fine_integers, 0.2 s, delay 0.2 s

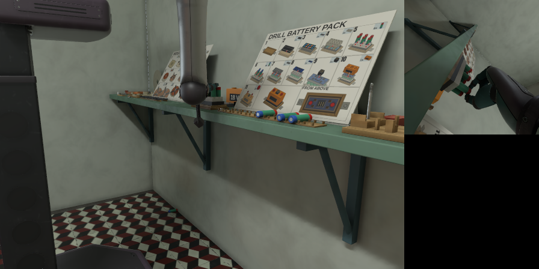R 497 -25 886, 96 26 13, -27 96 1, 5, tips 16 32 124, 16 60 125, 7 45 63, -10 43 56, -22 42 51. Base. Camera -60 -867 907, 51 84 -19, 85 -52 0
49739,-2457,88594,-1867,14372,2307,494,1565,3244,12429,1644,5995,12530,673,4481,6319,-988,4306,5619,-2185,4153,5119,0,0,0

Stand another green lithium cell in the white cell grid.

49709,-2487,87850,-1865,14376,2308,1041,1566,2777,12439,1597,6476,12543,672,4481,6309,-1007,4249,5574,-2115,4082,5127,1,2,0
